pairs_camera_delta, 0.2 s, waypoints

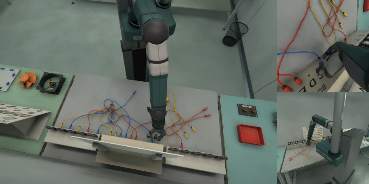R 79 277 842, -53 71 46, 84 35 42, 7, tips 17 31 105, 18 63 106, 6 44 73. Base. Camera 943, -1 -44 -90

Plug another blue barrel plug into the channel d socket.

position x=+0 y=+1 z=+0 rotation rx=+0.0 ry=+0.1 rz=-0.1 grip=+1 thumb thumb_x=+0 thumb_y=-1 thumb_z=+1 index index_x=+0 index_y=+1 index_z=+1 middle middle_x=+0 middle_y=+0 middle_z=+1 | base forward=+0 left=+0 turn_left=+0.0
